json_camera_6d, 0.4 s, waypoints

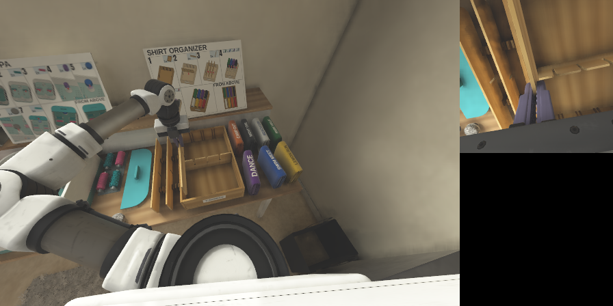R -204 -38 624, 0 61 79, 97 -19 15, 4. Base. Camera 639, 0 -62 -78
{"arm": {"position": [-0.204, -0.038, 0.624], "rotation": [-0.239, -0.768, 0.595, 0.971, -0.187, 0.150], "gripper": 0.004}, "base": [0.000, 0.000, 0.000]}

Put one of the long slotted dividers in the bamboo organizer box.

{"arm": {"position": [-0.054, -0.059, 0.656], "rotation": [-0.240, -0.786, 0.570, 0.971, -0.186, 0.152], "gripper": 0.000}, "base": [0.000, 0.000, 0.000]}
